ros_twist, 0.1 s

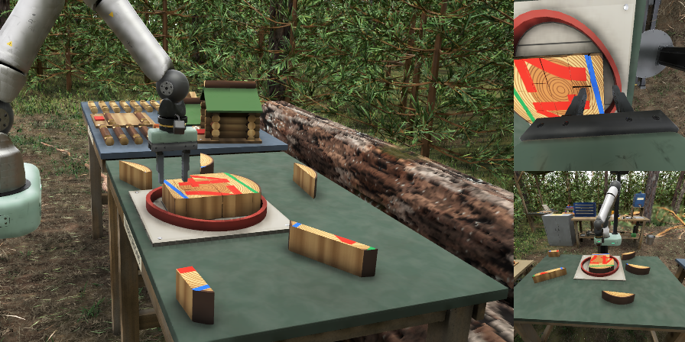R 446 -30 105, 0 1 -100, -100 -4 0, 48. Base. Camera 170 -1289 497, 35 89 -28, 93 -36 4

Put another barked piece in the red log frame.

twist: {linear: {x: -0.029, y: 0.220, z: -0.004}, angular: {x: 0.01, y: -0.01, z: 0.24}}
gripper: {position: 0.049}
cmd_vel: {linear: {x: 0.000, y: 0.000}, angular: {z: 0.00}}
